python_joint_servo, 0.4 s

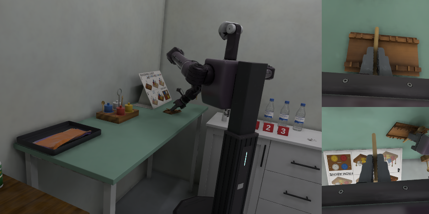R joints 101 79 -100 132 -45 -6 99, 479 -164 157, 52 47 -71, -67 74 0, 7. L joints 108 -6 -130 104 -74 -28 42, 504 48 26, 67 24 -71, 33 -94 0, 7. Torso joints 715. Base. Camera -929 1076 489, 82 -52 -25, -52 -85 8
right.servo_j([1.766, 1.378, -1.754, 2.306, -0.783, -0.111, 1.730])
right.gripper.move(0.007)
left.servo_j([1.892, -0.109, -2.275, 1.823, -1.285, -0.480, 0.733])
left.gripper.move(0.007)
torso.move(0.715)
base.move(0.000, 0.000, 0.000)

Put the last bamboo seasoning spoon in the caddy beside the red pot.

right.gripper.move(0.000)
left.servo_j([1.929, -0.089, -2.245, 1.850, -1.303, -0.456, 0.728])
left.gripper.move(0.000)
